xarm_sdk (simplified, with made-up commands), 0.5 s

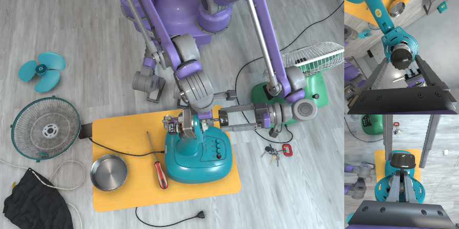R 451 244 726, -6 27 -96, 97 23 0, 8. L 442 286 740, 22 -93 -28, 91 10 40, 77. Camera 810 194 1548, -39 -9 -92, -22 97 0
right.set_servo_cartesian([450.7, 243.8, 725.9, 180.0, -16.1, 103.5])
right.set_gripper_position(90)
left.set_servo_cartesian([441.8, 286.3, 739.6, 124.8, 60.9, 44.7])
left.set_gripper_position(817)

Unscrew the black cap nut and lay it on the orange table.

right.set_servo_cartesian([450.0, 243.4, 726.4, 180.1, -15.9, 103.5])
right.set_gripper_position(0)
left.set_servo_cartesian([441.1, 286.2, 739.6, 108.2, 29.2, 22.5])
